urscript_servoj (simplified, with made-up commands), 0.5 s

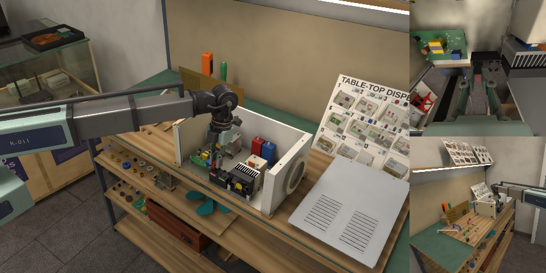R joints 34 89 141 142 -5 -98 -34, 627 -412 99, -17 0 -98, 0 -100 0, 15. Torso joints 701. Base. Camera -33 -926 829, 61 52 -60, 63 -77 -2
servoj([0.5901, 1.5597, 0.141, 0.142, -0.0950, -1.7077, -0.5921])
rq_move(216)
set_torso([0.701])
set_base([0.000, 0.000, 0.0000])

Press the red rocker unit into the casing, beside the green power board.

servoj([0.5896, 1.5451, 0.141, 0.142, -0.0947, -1.6930, -0.5901])
rq_move(237)
